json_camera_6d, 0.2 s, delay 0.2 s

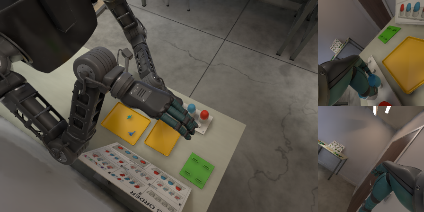R 36 37 511, 49 61 63, 70 16 -70, 96, tips 15 -12 123, 21 106 124, 4 106 125, -13 107 122. L 77 20 1023, 17 28 94, -84 -46 29, 22, tips 15 -21 125, 15 -72 125, 6 -43 69, -10 -40 61. Base. Camera 995, -7 -45 -89
{"right": {"position": [0.036, 0.037, 0.511], "rotation": [0.526, -0.778, 0.345, 0.698, 0.162, -0.698], "gripper": 0.096, "thumb": [0.015, -0.012, 0.123], "index": [0.021, 0.106, 0.124], "middle": [0.004, 0.106, 0.125], "ring": [-0.013, 0.107, 0.122]}, "left": {"position": [0.077, 0.020, 1.023], "rotation": [-0.515, 0.843, -0.158, -0.840, -0.459, 0.288], "gripper": 0.022, "thumb": [0.015, -0.021, 0.125], "index": [0.015, -0.072, 0.125], "middle": [0.006, -0.043, 0.069], "ring": [-0.010, -0.040, 0.061]}, "base": [0.000, 0.000, 0.000]}

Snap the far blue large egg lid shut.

{"right": {"position": [0.036, 0.037, 0.511], "rotation": [0.526, -0.777, 0.346, 0.698, 0.162, -0.698], "gripper": 0.096, "thumb": [0.015, -0.012, 0.123], "index": [0.021, 0.106, 0.124], "middle": [0.004, 0.106, 0.125], "ring": [-0.013, 0.107, 0.122]}, "left": {"position": [0.079, 0.011, 1.016], "rotation": [-0.533, 0.622, -0.574, -0.843, -0.452, 0.293], "gripper": 0.007, "thumb": [0.015, -0.027, 0.124], "index": [0.015, -0.067, 0.125], "middle": [0.006, -0.043, 0.069], "ring": [-0.010, -0.040, 0.061]}, "base": [0.000, 0.000, 0.000]}
